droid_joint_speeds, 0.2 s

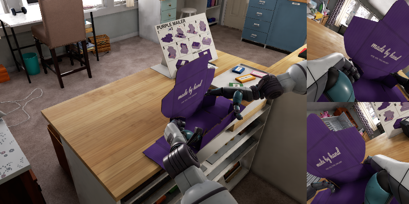R joints 39 66 -61 120 30 -4 99, 525 -110 46, -2 91 -40, 100 1 -3, 119, tips 21 -39 135, 30 153 137, 6 155 137. L joints 3 20 -5 123 59 -50 34, 522 71 37, 5 -90 -44, -100 -6 2, 65, tips 22 -14 153, 30 -101 155, 6 -97 155. Torso joints 532. Base. Camera 105 647 652, 61 -56 -57, -68 -74 0

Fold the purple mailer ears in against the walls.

[0.00, 0.00, 0.00, 0.00, 0.00, 0.00, 0.00, 0.00, 0.000, 0.000, 0.000, 0.000, 0.000, 0.000, 0.000, 0.000, 0.000, 0.00, 0.00, 0.00, 0.00, 0.00, 0.00, 0.00, 0.31, -0.002, 0.011, 0.000, 0.000, -0.019, -0.002, -0.003, -0.004, 0.000, 0.000, 0.000, 0.000, 0.00]
